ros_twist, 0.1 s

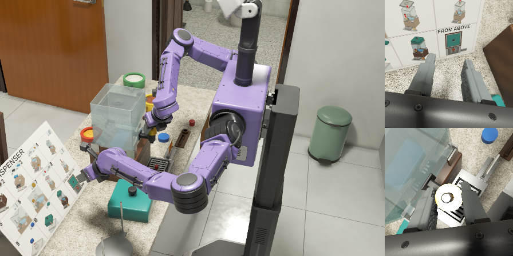R 367 66 224, 37 -40 -84, -73 -68 0, 37. L 531 315 157, 64 -30 -71, -42 -91 0, 40. Base. Camera -56 1389 1206, 16 -80 -57, -97 -23 5

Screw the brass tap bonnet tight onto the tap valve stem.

right_twist: {linear: {x: 0.000, y: 0.002, z: 0.001}, angular: {x: 0.07, y: -0.05, z: -0.97}}
right_gripper: {position: 0.033}
left_twist: {linear: {x: 0.000, y: 0.000, z: 0.000}, angular: {x: 0.00, y: 0.00, z: 0.00}}
left_gripper: {position: 0.040}
cmd_vel: {linear: {x: 0.000, y: 0.000}, angular: {z: 0.00}}
